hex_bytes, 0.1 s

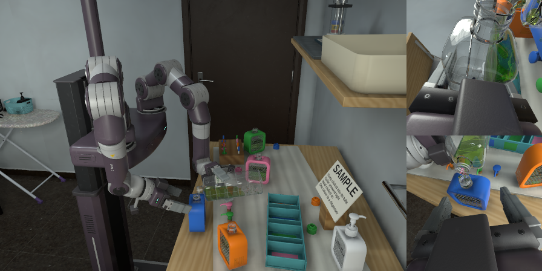R -89 606 863, 78 54 31, 37 1 -93, 94. L 62 579 886, 39 -6 -92, 15 99 0, 72. Base. Camera 742, -1 40 92, 100 3 0

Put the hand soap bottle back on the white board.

80080080080080080000080081E8017C88027A153B800800800
